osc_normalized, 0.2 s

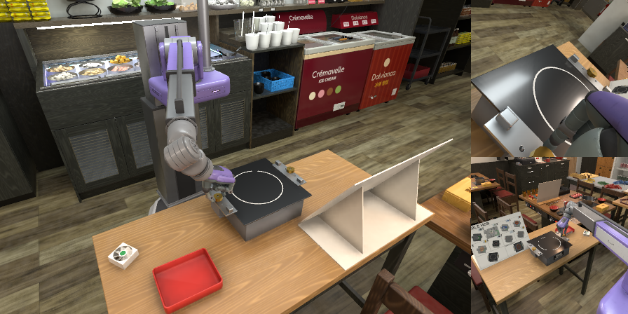R 699 -213 114, -1 0 -100, -10 100 0, 7, tips 15 28 122, 15 67 123, 7 32 71, -8 28 65, -17 30 57. Base. Camera 1265 -534 668, -70 47 -54, 56 83 0

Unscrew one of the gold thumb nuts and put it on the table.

[-0.002, -0.004, -0.001, -0.008, -0.004, -0.650, 0.78, 0.002, -0.024, 0.001, 0.000, 0.021, 0.001, 0.000, 0.000, 0.000, 0.010, 0.000, 0.003, 0.000, 0.000, 0.000, 0.000, 0.000, 0.000]
